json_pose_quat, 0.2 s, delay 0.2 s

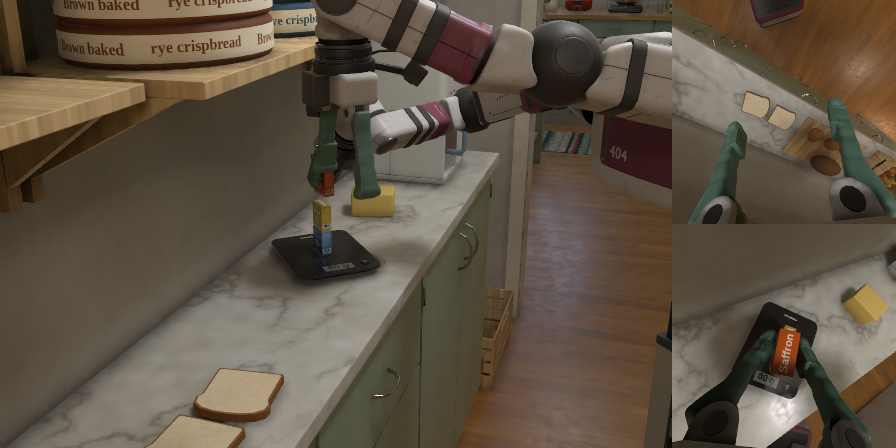R 323 -599 1066, 6 -66 -75, -99 -11 1, 21. L 525 -54 1242, 0 0 -100, 0 100 0, 100. Camera 894 753 1505, -38 -86 -34, -91 41 -2
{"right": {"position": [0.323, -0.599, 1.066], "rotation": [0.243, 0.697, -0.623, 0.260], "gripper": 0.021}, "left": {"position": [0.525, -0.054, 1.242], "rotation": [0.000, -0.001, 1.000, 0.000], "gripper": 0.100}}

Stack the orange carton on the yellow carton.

{"right": {"position": [0.313, -0.631, 1.062], "rotation": [0.243, 0.667, -0.661, 0.243], "gripper": 0.018}, "left": {"position": [0.525, -0.053, 1.242]}}
